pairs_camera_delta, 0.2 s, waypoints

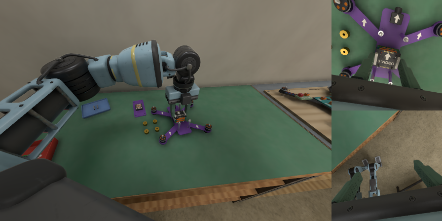R 394 115 139, 0 72 69, 95 22 -24, 110. L 58 8 464, 0 73 68, 96 -19 20, 50. Base. Head 19 44. Camera 384, 0 -72 -69

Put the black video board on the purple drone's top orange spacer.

R: position x=+0 y=+0 z=+0 | L: position x=+0 y=+3 z=+3 rotation rx=+0.1 ry=+0.1 rz=+0.0 grip=-2 | base forward=+0 left=+0 turn_left=+0.0
